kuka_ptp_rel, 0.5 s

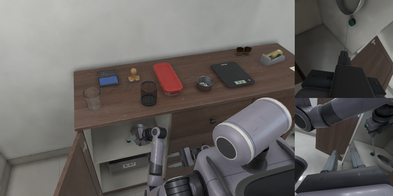R joints 35 13 -77 86 -53 19 -120, 343 169 508, 3 99 -10, 88 2 47, 40. L joints 21 10 -15 108 -34 -100 -72, 501 349 568, 46 65 -60, -77 -4 -64, 0. Torso joints 34. Camera -243 441 1556, 71 -18 -68, -25 -97 0

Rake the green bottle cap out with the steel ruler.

R: PTP_REL {A1 0.23, A2 0.09, A3 -0.18, A4 0.24, A5 -0.03, A6 -0.21, A7 0.29}
L: PTP_REL {A1 -9.26, A2 -0.75, A3 1.09, A4 12.47, A5 -3.65, A6 -2.59, A7 -3.03}
L: GRIP(0.3)
SET_torso({t1 -1.2})
